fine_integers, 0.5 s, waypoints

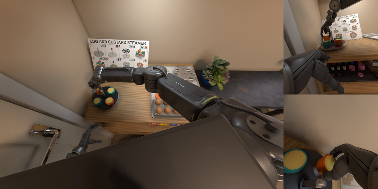R 549 188 78, 3 -3 -100, 59 81 -1, 45, tips 12 10 105, 20 68 105, 6 68 105, -8 35 47, -18 35 43. L 265 218 8, 27 -57 -78, -96 -9 -27, 81, tips 13 10 103, 18 -89 104, 3 -90 105, -11 -90 102, -24 -88 86. Base. Head -15 60. Camera 117 -15 632, 48 -13 -87, -26 -97 0
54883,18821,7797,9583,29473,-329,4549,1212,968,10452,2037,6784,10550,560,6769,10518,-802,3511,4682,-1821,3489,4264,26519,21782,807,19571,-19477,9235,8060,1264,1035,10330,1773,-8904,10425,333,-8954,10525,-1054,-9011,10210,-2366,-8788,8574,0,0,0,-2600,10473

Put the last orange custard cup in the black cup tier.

54699,18619,5375,9565,29391,-325,3074,1412,2167,10352,1962,6236,10528,552,6098,10404,-902,3611,4682,-1795,3490,4262,26505,21664,841,19580,-19501,9232,8060,1264,1035,10330,1773,-8903,10426,333,-8953,10525,-1054,-9011,10210,-2366,-8787,8574,-22,6,-1,-2599,10473
